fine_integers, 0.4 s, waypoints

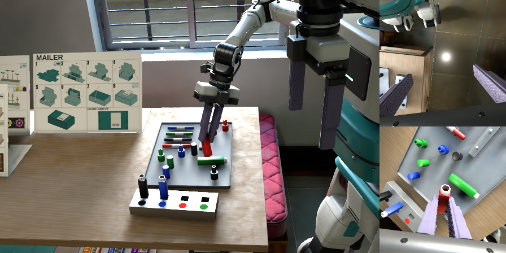R 422 -266 897, 31 16 -94, -91 -22 -34, 19. L 310 208 1200, 0 0 -100, 0 100 0, 128. Base. Camera 599 831 1591, -10 -86 -51, -99 16 -7
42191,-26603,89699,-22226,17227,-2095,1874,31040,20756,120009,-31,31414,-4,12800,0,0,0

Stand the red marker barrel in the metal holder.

45309,-20599,90449,-25705,13783,-6175,0,31026,20743,120005,-28,31413,-12,12800,2,-2,0
